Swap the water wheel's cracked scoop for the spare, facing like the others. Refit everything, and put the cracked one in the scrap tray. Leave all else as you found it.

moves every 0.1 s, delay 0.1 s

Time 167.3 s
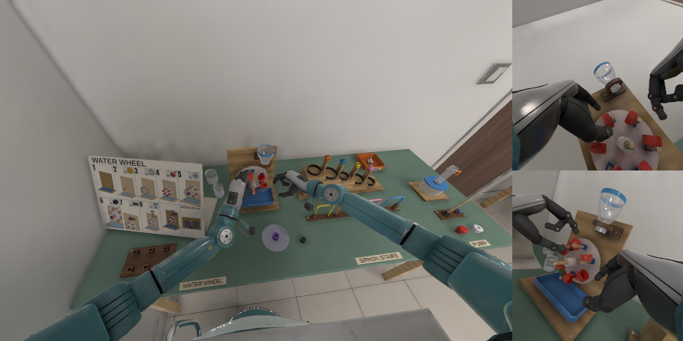C546 R526638356444582515461459582024t515520624i515574625m506544574e603593273 L495622355531535588499593463025t515481625i515427625m506456573e432608255 E494546

R506505493483506501500 L491496479502506508500
R505505491483507500500 L490499483503508512500
R505506488483508500500 L490501488504508514500
R505509482485510501500 L487502490504508515500
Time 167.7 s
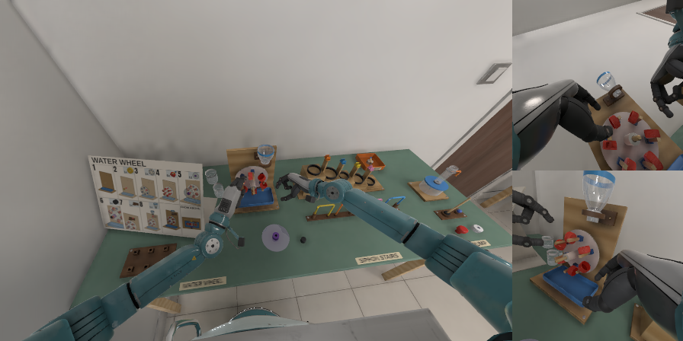C546 R528640352444583498470482594024t515520624i515574625m506544574e604592273 L491621346534537587483593467024t516481625i515426625m506456574e421608249 E494546

R505513475487512502500 L483503489504508516500
R503515467490514503500 L482503487504508516500
R502518461493515505500 L483502486505508515500
R501520457496516507500 L486501487505507513500
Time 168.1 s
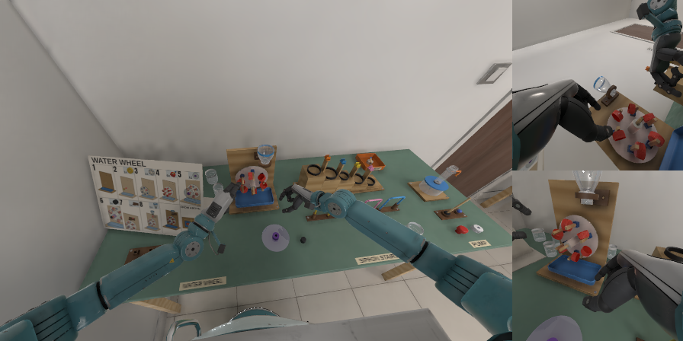C546 R530646340440580495489498599024t515520624i515574625m506544574e606596264 L484622341535540585458588476024t516481625i515426625m506456574e408603248 E494546

R501520456498516507500 L488500490505506511500
R500518460500515507500 L492500493504504508500
R500516466501513506500 L495499495503503505500
R500512476501509504500 L497500497501502503500
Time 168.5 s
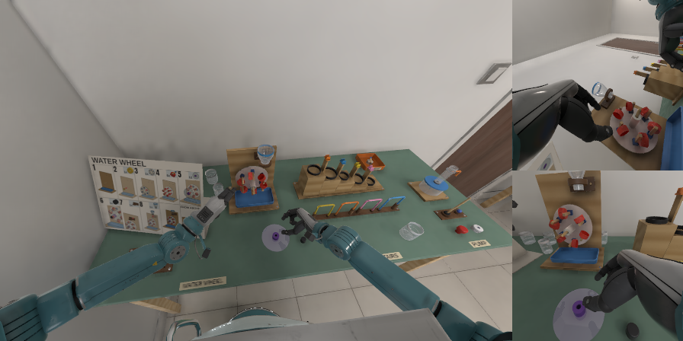C546 R530653323432573508512500599024t515520624i515574625m506544574e603605239 L480622337535539585444582486024t516481625i515426625m506456574e399597248 E494546

R500508485501505502500
R500504493
R500502498500501500500
hold
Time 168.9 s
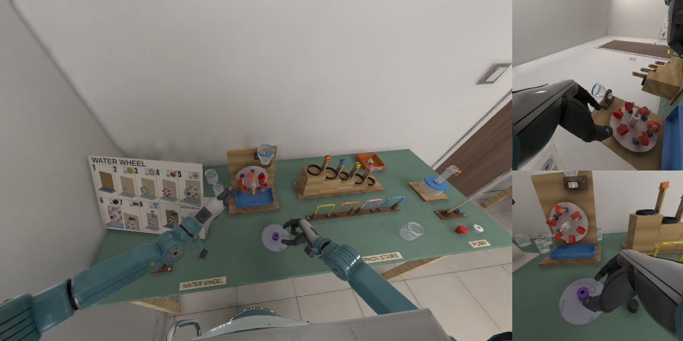C546 R530656317431571514519500598024t515520624i515574625m506544574e597607227 L479622336536539585442581487024t516481625i515426625m506456574e398596248 E494546

hold
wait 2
R500499500
hold
hold
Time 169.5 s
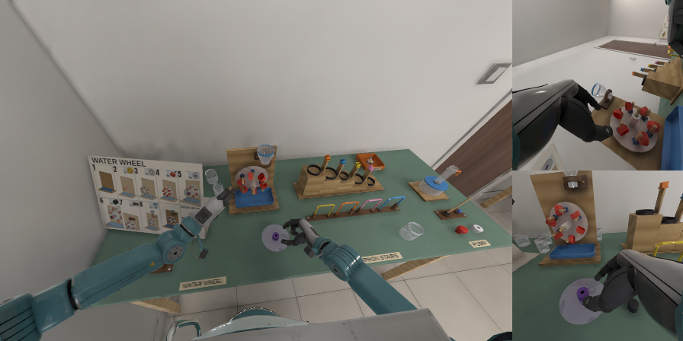C546 R530656317431571514519500598024t515520624i515574625m506544574e597607227 L479622336536539585442581487024t516481625i515426625m506456574e398596248 E494546

hold
R496505501
R491509502
R489511502
R489510502
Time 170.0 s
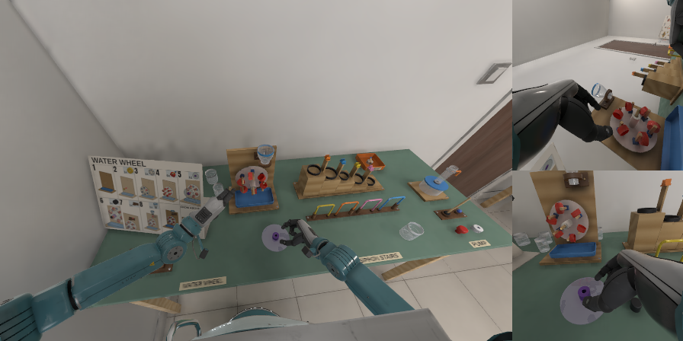C546 R528658318431571514519500598024t515520624i515574625m506544574e595608227 L479622336536539585442581487024t516481625i515426625m506456574e398596248 E494546

R490510502
R492508501
R495505500
hold
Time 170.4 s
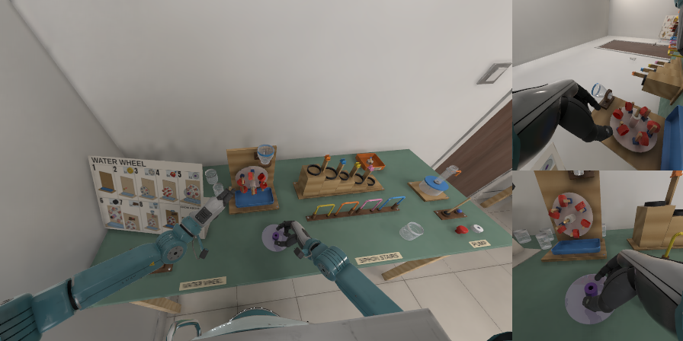C546 R524662318431571514519500598024t515520624i515574625m506544574e590611228 L479622336536539585442581487024t516481625i515426625m506456574e398596248 E494546

hold
hold
Rt500505500i500495500
R499501500
Rt500505500i500495500
